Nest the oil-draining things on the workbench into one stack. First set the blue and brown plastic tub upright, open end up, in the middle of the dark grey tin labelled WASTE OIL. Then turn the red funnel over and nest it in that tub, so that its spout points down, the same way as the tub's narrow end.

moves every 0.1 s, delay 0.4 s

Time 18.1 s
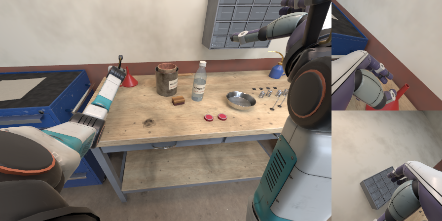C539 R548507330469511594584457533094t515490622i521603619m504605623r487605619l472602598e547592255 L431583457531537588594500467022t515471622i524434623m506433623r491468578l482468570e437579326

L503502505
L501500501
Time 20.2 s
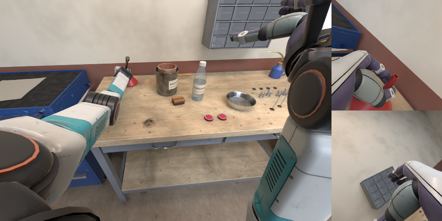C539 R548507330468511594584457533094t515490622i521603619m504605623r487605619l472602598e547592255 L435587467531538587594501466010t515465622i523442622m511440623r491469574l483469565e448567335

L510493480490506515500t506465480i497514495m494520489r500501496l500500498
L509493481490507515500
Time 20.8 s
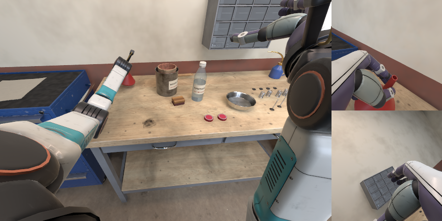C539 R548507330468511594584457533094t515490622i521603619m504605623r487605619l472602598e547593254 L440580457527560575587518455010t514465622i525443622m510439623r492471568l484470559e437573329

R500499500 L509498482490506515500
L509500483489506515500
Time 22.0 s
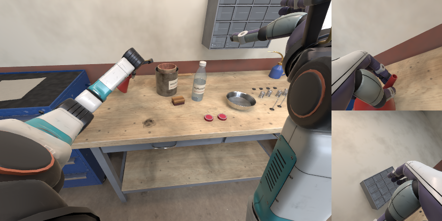C539 R548507330468511594584457533094t515490622i521603619m504605623r487605619l472602598e547592255 L451581432489593535549536421010t515465622i525442622m509439623r492471564l483469556e426569327

L509513485490506514500
L509513484490506514500
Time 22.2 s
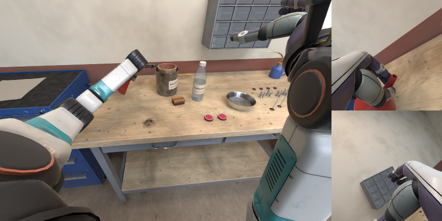C539 R548507330468511594584456533094t515490622i521603619m504605623r487605619l472602598e547592255 L453583428479593529541535416010t516465622i525442622m509439623r492471564l483469556e426569328

L509514484490506514500m500516492
L508514485490506514500t502464480m501513494
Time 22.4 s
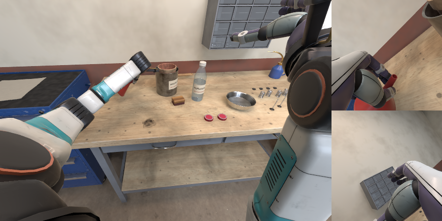C539 R548507330468511594584456533094t515490622i521603619m504605623r487605619l472602598e547592255 L454586424470593522534532412010t516465622i525442622m509439623r492471564l483469556e427569328

L508513485490506514500t499471485i497511496m501508496
L508513486491505513500t498474487i498510497m500508496
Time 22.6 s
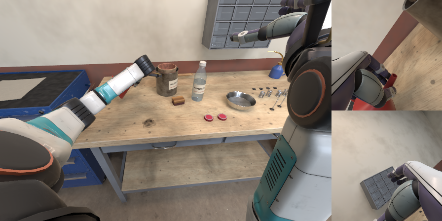C539 R548507330468511594584457533094t515490622i521603619m504605623r487605619l472602598e547592255 L456589421461590517526529408009t518466622i525441622m505441622r492471564l483469556e428569328

L507514488492504511500
L506515489493504510500t499475488i498511497m500511495
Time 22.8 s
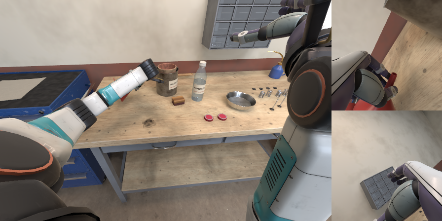C539 R548507330468511594584457533094t515490622i521603619m504605623r487605619l472602598e547592255 L458592417452587512519524405009t520466622i524441622m504443621r492471564l483469556e429570328

L505517491494503508500
L503519493496502506500
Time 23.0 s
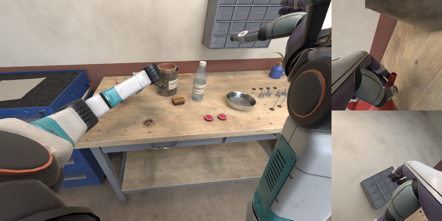C539 R548507330468511594584457533094t515490622i521603619m504605623r487605619l472602598e547592255 L459595414443582508512518402009t520466622i524441622m506442622r492471564l483469556e430570328

L502517496498501503500t500475488m498513494
L500513498
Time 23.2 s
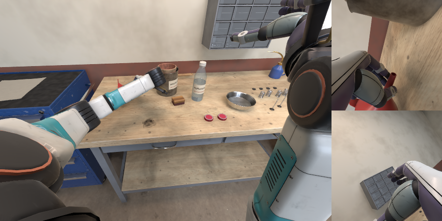C539 R548507330468511594584457533094t515490622i521603619m504605623r487605619l472602598e547592255 L460598411436577506507513401010t518465622i525440622m506440623r492471564l483469556e431571329

L500507499
L500502500
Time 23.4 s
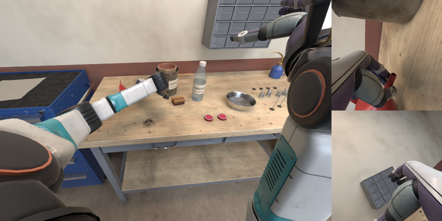C539 R548507330468511594584457533094t515490622i521603619m504605623r487605619l472602598e547592255 L461601409431573504504509400010t517465622i524441622m507440623r492471564l483469556e433572328

L500500500
hold
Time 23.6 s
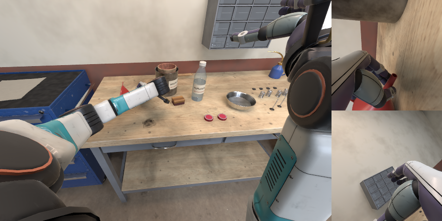C539 R548507330468511594584457533094t515490622i521603619m504605623r487605619l472602598e547592255 L462605408429571503503507400010t516465622i524441622m507440623r492471564l483469556e434574328

Lt501480492i499507498m501509496
L500500500t500493498i500503500m500503499r500500499
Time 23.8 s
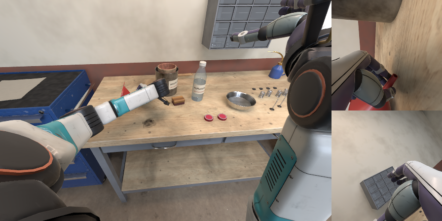C539 R548507330468511594584457533094t515490622i521603619m504605623r487605619l472602598e547592255 L462607408429571503503507400010t515466622i524441622m505440623r492471564l483469556e434575327

Lt500501500i500499500m500499500r500499500
L500500500r499500500
Lt500500499i500499500m500499500r500500499
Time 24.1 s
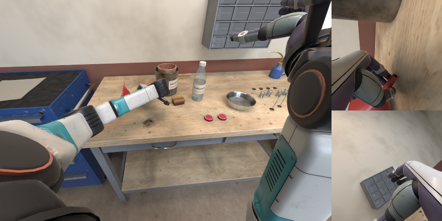C539 R548507330468511594584457533094t515490622i521603619m504605623r487605619l472602598e547592255 L462607408429571503503507400010t515466622i524441622m504440623r492471564l483469556e434575327

L500500499500501500500t500500499i500499500m500499500r500500499
Lt500502500i500497501m499497500
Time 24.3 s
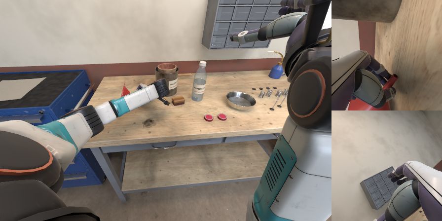C539 R548507330468511594584457533094t515490622i521603619m504605623r487605619l472602598e547592255 L462608408429571503503507400011t515466622i524441622m505440623r492471564l483469556e434575327

Lt500506500i500493501m500492500r500500503l500500502
L500498500t500508500i500491500m501490500l499500508
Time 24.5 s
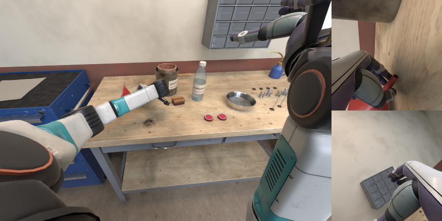C539 R548507330468511594584457533094t515490622i521603619m504605623r487605619l472602598e547592255 L462608408430571503503507400014t515468622i524440622m505439623r492471565l483469556e434575327

L505490500t500505500i500493500m502494500r499499510l500501508
L510480500500499498500l499500506e506492507
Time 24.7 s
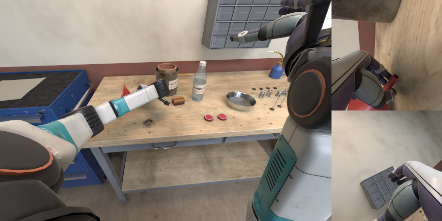C539 R548507330468511594584457533094t515490622i521603619m504605623r487605619l472602598e547592255 L462608408430571504502507400015t515469622i524439623m505438623r492471565l483469556e434575327

L509472501499498494500m501501500l500500506
L502468503498497489500r500498504l500498507
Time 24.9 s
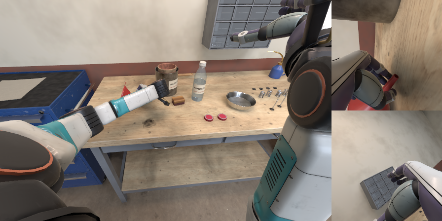C539 R548507330468511594584457533094t515490622i521603619m504605623r487605619l472602598e547592255 L462608408430571504502507400019t515470622i524437623m504435623r492471565l483469556e433575327

L495469504497496485500
L490472505496495484500r500499502l500499502
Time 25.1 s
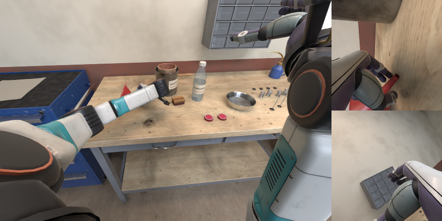C539 R548507330468511594584457533094t515490622i521603619m504605623r487605619l472602598e547592255 L463606408430571504502507400030t515475622i524431624m505429623r492471569l482469562e434574328

L489475505496495483500l500499502
L488475505496495483500
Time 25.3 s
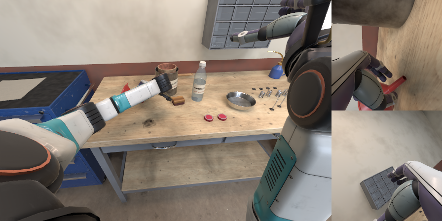C539 R548507330468511594584457533094t515490622i521603619m504605623r487605619l472602598e547593255 L465601408433574502504507400031t515475622i524430623m506429623r491470575l482469565e435572329

L488475505496495483500
L488476505496495483500l500500501
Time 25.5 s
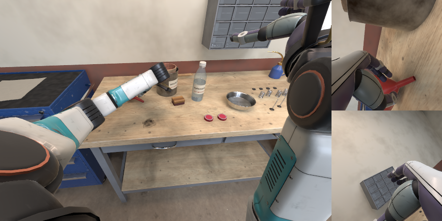C539 R548507330468511594584457533094t515490622i521603619m504605623r487605619l472602598e547593255 L464594409441581499507504400030t515475622i524430623m506430623r492469577l482468569e434570330

L488479505497495484500
L487481505497495484500
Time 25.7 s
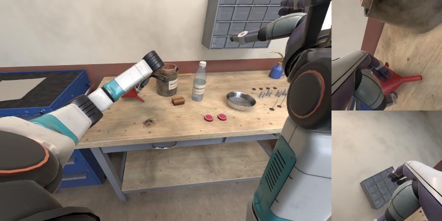C539 R548507330468511594584457533094t515490622i521603619m504605623r487605619l472602598e547593255 L462589410452588494511499401030t515475622i524430623m506430623r491469578l482468569e432567331

L486483506496495483500
L486486506496495483500
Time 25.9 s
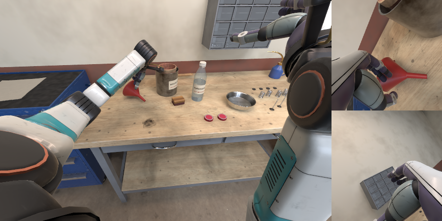C539 R548507330468511594584457533094t515490622i521603619m504605623r487605619l472602598e547593255 L460584411465593489515494401030t515475622i524430623m506430623r491469578l482468570e431565332

L486490506497495483500
L485493506497495484500
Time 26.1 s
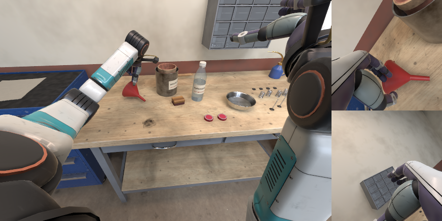C539 R548507330468511594584457533094t515490622i521603619m504605623r487605619l472602598e547593255 L458579412477596486517490402030t515475622i524430623m506430623r491469578l482468570e431563332

L484496506497495484500
L484499507497495483500
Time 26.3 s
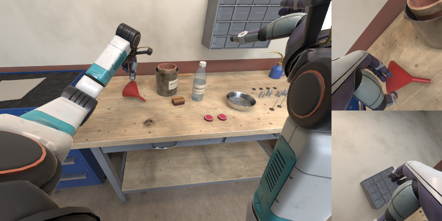C539 R548507330468511594584457533094t515490622i521603619m504605623r487605619l472602598e547593255 L456575413490598482519484403030t515475622i524430623m506430623r491469578l482468570e430561333

L484502507496495483500
L484505507496495484500
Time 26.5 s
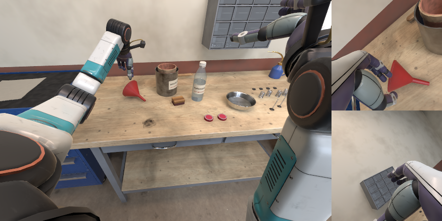C539 R548507330468511594584457533094t515490622i521603619m504605623r487605619l472602598e547593255 L453573415504598479521479404030t515475622i524430623m506430623r491469578l482468570e430560333

L484508507497495485500
L484510506497496486500
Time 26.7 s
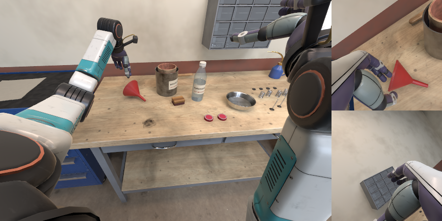C539 R548507330468511594584457533094t515490622i521603619m504605623r487605619l472602598e547593255 L450572416517596477521474406030t515475622i524430623m506430623r491469578l482468570e429559333

L486511506498496488500
L488511505498496489500
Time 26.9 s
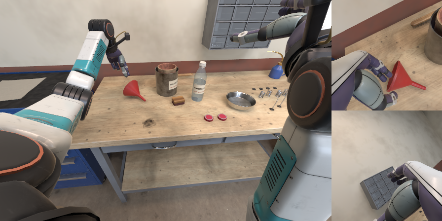C539 R548507330468511594584457533094t515490622i521603619m504605623r487605619l472602598e547593255 L447573418531592475521468408030t515475622i524430623m506430623r491469578l482468570e429558334

L489510504498497491500
L491507503499498493500
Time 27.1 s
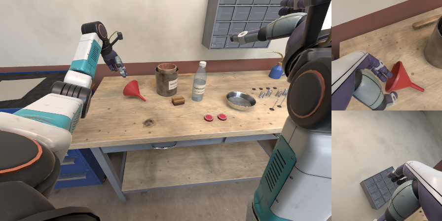C539 R548507330468511594584457533094t515490622i521603619m504605623r487605619l472602598e547593255 L444574419542587474520463409030t515475622i524430623m506430623r491469578l482468570e428557334

L495504502
L499501501500499499500
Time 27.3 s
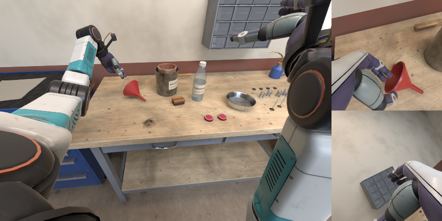C539 R548507330468511594584457533094t515490622i521603619m504605623r487605619l472602598e547593255 L441577421551582474519459411030t515475622i524430623m506430623r491469578l482468570e428556334

hold
hold
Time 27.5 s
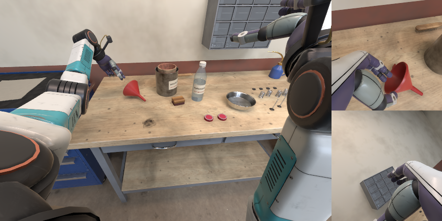C539 R548507330468511594584457533094t515490622i521603619m504605623r487605619l472602598e547593255 L439579422558577473518456412030t515475622i524430623m506430623r491469578l482468570e428554335

L507507497500499500500t500498500i500502500m500502500
L514514494500498500500t500499500i500501500m500501500
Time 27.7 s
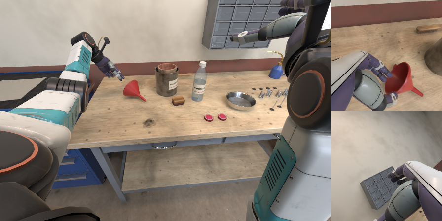C539 R548507330468511594584456533094t515490622i521603619m504605623r487605619l472602598e547593255 L438580422561575474517455412030t515475622i524430623m506430623r491469578l482468570e428553335

L516517493500497501500t501490497i499505499m500505498r500501498l501500499
L515515493500497501500t500499500i500501500m500501500r500500499l500500501
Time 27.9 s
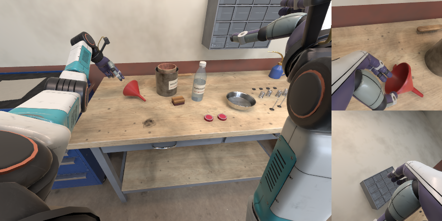C539 R548507330468511594584457533094t515490622i521603619m504605623r487605619l472602598e547593255 L438580422561575474517455412030t515475622i524430623m506430623r491469578l482468570e428553335

L512512494500498500500t500497500i500502500m500501500l500500501
L509509496500498500500t501487496i499507499m500506498r500501497l501500499
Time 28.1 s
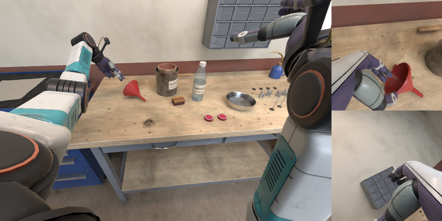C539 R548507330468511594584457533094t515490622i521603619m504605623r487605619l472602598e547593255 L439581422561575474518455412030t515475622i524430623m506430623r491469578l482468570e428555334

L505504498t500501500i500499500m500500501r499500500l500500501
Lt500497500i500502500m500502500r500500499l501500500
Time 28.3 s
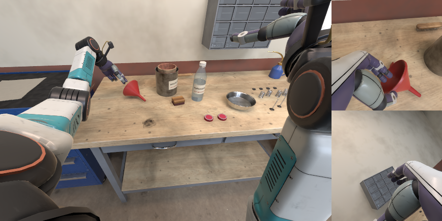C539 R548507330468511594584457533094t515490622i521603619m504605623r487605619l472602598e547593255 L443585420561575476520455413026t515473622i524432623m506432623r491469578l482468570e428561332

Lt499508503i501497501m500498502r500500501l500499502
hold
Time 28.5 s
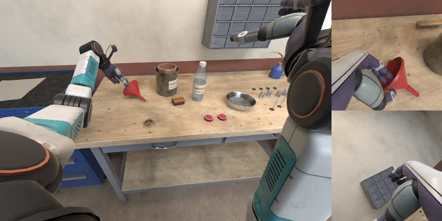C539 R548507330468511594584457533094t515490622i521603619m504605623r487605619l472602598e547593255 L446588419561575477522456413023t515471621i524433623m506433622r491469578l482468570e428565330

Lt500502501i500500501m500501500
Lt500496500i500504500m500504500
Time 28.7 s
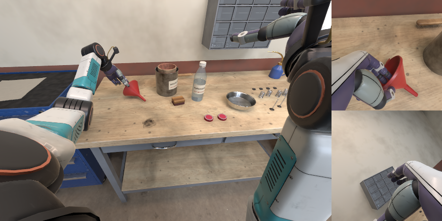C539 R548507330468511594584457533094t515490622i521603619m504605623r487605619l472602598e547593255 L447589419562576478523456413012t516463619i523437622m506436621r491469577l482468569e429567330

Lt500494500i500507499m500506500
Li500507499
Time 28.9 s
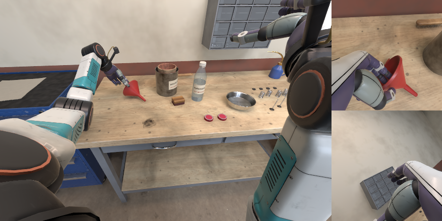C539 R548507330468511594584457533094t515490622i521603619m504605623r487605619l472602598e547593255 L447589419562576478523456413018t515467621i524435623m506435622r491469578l482468570e429567330

Lt500496500i500505499m500505500
Lt500496500i500505499m500505500
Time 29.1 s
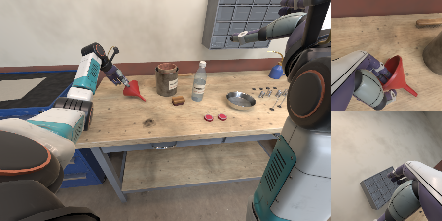C539 R548507330468511594584457533094t515490622i521603619m504605623r487605619l472602598e547593255 L447589419562575478523456413021t515470622i524434623m506435623r491469578l482468571e429567330

Lt500496500i500505499m500505500
Lt500496500i500505499m500505500
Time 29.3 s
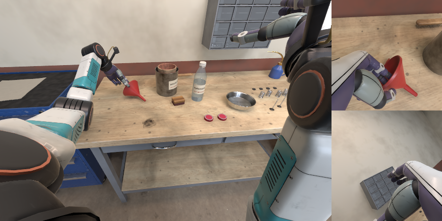C539 R548507330468511594584457533094t515490622i521603619m504605623r487605619l472602598e547593255 L447589419562575478523456413015t515467622i524437623m506438623r491469578l482468571e429567330

Lt500499500i500501500m500502500
Lt501490496i499504499m500504498r500500498l501500498
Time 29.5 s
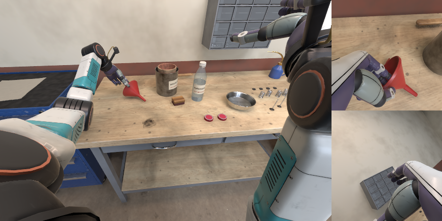C539 R548507330468511594584457533094t515490622i521603619m504605623r487605619l472602598e547593255 L447589419562575478523456413009t515465622i524441622m506441623r491469578l482468571e429567330

Lt503480490i498508497m499508495r500501496l501501496
Lt504474486i497513495m499512493l502501496
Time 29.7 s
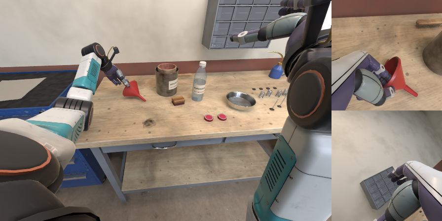C539 R548507330468511594584457533094t515490622i521603619m504605623r487605619l472602598e547593255 L447589419562575478523456413004t515463622i524444622m506444623r491469578l482468571e429567330

L500498500t503476487r500501496l502501496
L501488500t503476488i496513495m499512494r500501496l502500496
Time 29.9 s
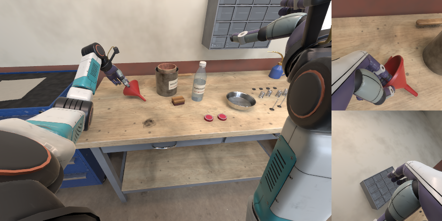C539 R548507330468511594584457533094t515490622i521603619m504605623r487605619l472602598e547593255 L447589419562575478523456413002t515462623i524445621m506446623r491469578l482468571e429567330

L502477500501500501500r500501496l501501496
L508467501504501505500r500501496l501501496
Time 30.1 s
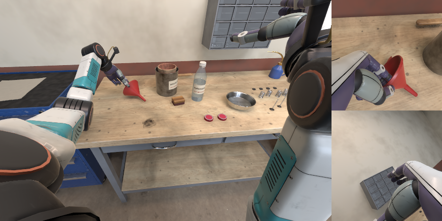C539 R548507330468511594584457533094t515490622i521603619m504605623r487605619l472602598e547593255 L447589419562575478523456413000t515460622i524445621m506446623r491469577l482468569e429567330

L515460502508502508500r500501496l501501496
L520455502510502511500
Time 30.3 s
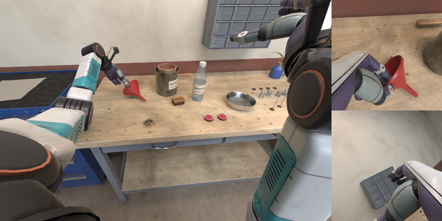C539 R548507330468511594584457533094t515490622i521603619m504605623r487605619l472602598e547593255 L447589419562575478523456413000t516459621i525446621m508447622r492470575l483469566e429567330

L522452502511502513500r500501496l500500497
L523451502511502513500
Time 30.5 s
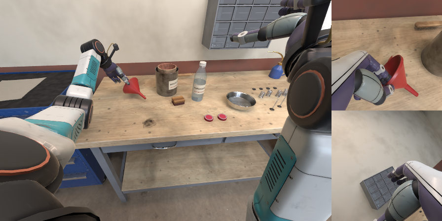C539 R548507330468511594584457533094t515490622i521603619m504605623r487605619l472602598e547593255 L447584419561576478523456413000t515459621i522446621m509447622r492470573l483469564e429565330

L524452503511503513500i499512495r500500496
L524453503511503513500m496512493r500500496l500499498
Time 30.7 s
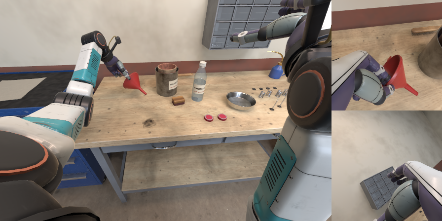C539 R548507330469511594584456533094t515490622i521603619m504605623r487605619l472602598e547593255 L450576420556581482525463411000t516460621i522446621m509448622r492471571l484470561e429563332

L524454503512502513500
L526459502512502513500
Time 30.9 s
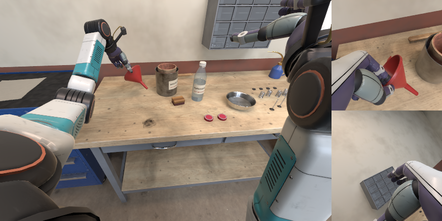C539 R548507330469511594584457533094t515490622i521603619m504605623r487605619l472602598e547593255 L455566420547587488527473408000t516460621i522446621m509448622r492471569l484470559e431561333

L528465503511503512500t503475487i498511496r500499497
L530471504511503513500
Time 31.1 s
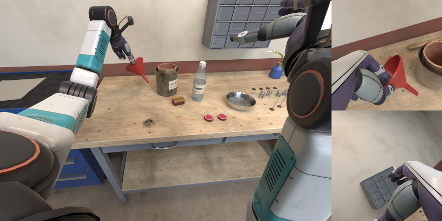C539 R548507330469511594584457533094t515490622i521603619m504605623r487605619l472602598e547593255 L460555421538593495527484405000t516460621i522446621m509448622r492472567l483470558e433556336

L532478504512502513500
L534485504512502513500
